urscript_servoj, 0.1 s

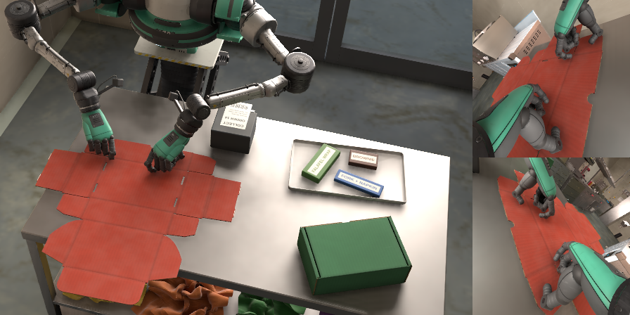R joints 93 45 -90 106 70 -51 23, 539 -51 3, 1 1 -100, 73 69 1, 33, tips 15 14 109, 15 81 111, 6 44 75, -10 40 66, -21 39 59. L joints 84 56 -79 107 71 -54 15, 547 137 2, 1 1 -100, -78 62 -1, 34, tips 15 -13 109, 15 -82 110, 6 -43 74, -10 -40 66, -21 -39 60. Torso joints 201. Base. Camera 1796 601 1474, -67 -14 -73, -25 97 5
servoj([1.6259, 0.7860, -1.5668, 1.8435, 1.2234, -0.8913, 0.3959]) # right
rq_move(167) # right
set_thumb([0.015, 0.014, 0.109]) # right
set_index([0.015, 0.081, 0.111]) # right
set_middle([0.006, 0.044, 0.075]) # right
set_ring([-0.010, 0.040, 0.066]) # right
set_little([-0.021, 0.039, 0.059]) # right
servoj([1.4642, 0.9757, -1.3709, 1.8754, 1.2426, -0.9501, 0.2567]) # left
rq_move(164) # left
set_thumb([0.015, -0.013, 0.109]) # left
set_index([0.015, -0.082, 0.110]) # left
set_middle([0.006, -0.043, 0.074]) # left
set_ring([-0.010, -0.040, 0.066]) # left
set_little([-0.021, -0.039, 0.060]) # left
set_torso([0.201])
set_base([0.000, 0.000, 0.0000])

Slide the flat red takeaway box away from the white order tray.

servoj([1.6030, 0.9124, -1.5751, 1.9482, 1.2128, -0.8736, 0.3861]) # right
rq_move(148) # right
set_thumb([0.014, 0.006, 0.112]) # right
set_index([0.014, 0.079, 0.111]) # right
servoj([1.4500, 0.9434, -1.3829, 1.9520, 1.1523, -0.9709, 0.3756]) # left
rq_move(161) # left
set_thumb([0.017, -0.012, 0.110]) # left
set_index([0.015, -0.083, 0.111]) # left
set_ring([-0.010, -0.041, 0.066]) # left
set_little([-0.021, -0.039, 0.059]) # left
